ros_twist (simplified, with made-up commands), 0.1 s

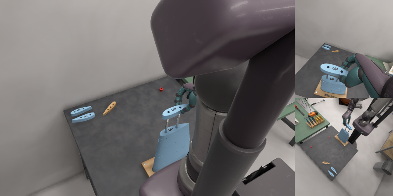R 307 -92 394, 6 34 -94, 99 -11 2, 17, tips 16 31 124, 24 63 125, 7 63 125, -10 43 56, -22 41 51. Base. Camera -148 334 1041, 60 -37 -71, -48 -87 4

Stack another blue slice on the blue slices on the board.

twist: {linear: {x: 0.001, y: 0.000, z: -0.020}, angular: {x: 0.00, y: 0.00, z: 0.00}}
gripper: {position: 0.003}
thumb: {thumb_x: 0.000, thumb_y: 0.000, thumb_z: 0.000}
index: {index_x: 0.000, index_y: 0.000, index_z: 0.000}
middle: {middle_x: 0.000, middle_y: 0.000, middle_z: 0.000}
ring: {ring_x: 0.000, ring_y: 0.000, ring_z: 0.000}
little: {little_x: 0.000, little_y: 0.000, little_z: 0.000}
cmd_vel: {linear: {x: 0.000, y: 0.000}, angular: {z: 0.00}}
